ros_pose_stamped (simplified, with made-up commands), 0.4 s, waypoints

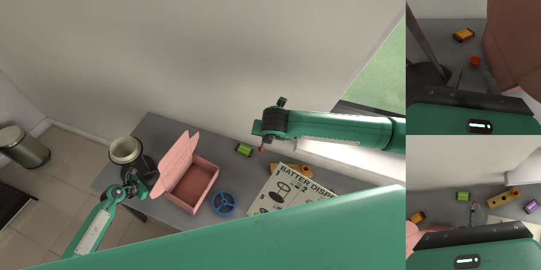R 504 -347 263, 37 -28 -89, -50 -86 6, 8. L 514 109 54, 45 -70 -55, -85 -53 -1, 52. Base. Head -12 54. Camera 126 -16 868, 57 -12 -81, -21 -98 0
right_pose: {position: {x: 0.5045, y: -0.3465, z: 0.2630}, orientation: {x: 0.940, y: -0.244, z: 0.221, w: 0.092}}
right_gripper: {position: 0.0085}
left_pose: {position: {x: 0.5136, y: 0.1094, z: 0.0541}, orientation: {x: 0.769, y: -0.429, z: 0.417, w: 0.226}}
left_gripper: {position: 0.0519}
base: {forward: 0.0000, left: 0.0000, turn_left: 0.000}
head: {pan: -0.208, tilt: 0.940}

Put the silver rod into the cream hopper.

right_pose: {position: {x: 0.5883, y: -0.2311, z: 0.3303}, orientation: {x: 0.960, y: -0.023, z: 0.251, w: 0.123}}
right_gripper: {position: 0.0065}
left_pose: {position: {x: 0.5134, y: 0.1095, z: 0.0541}, orientation: {x: 0.768, y: -0.429, z: 0.417, w: 0.226}}
base: {forward: 0.0000, left: 0.0001, turn_left: 0.000}
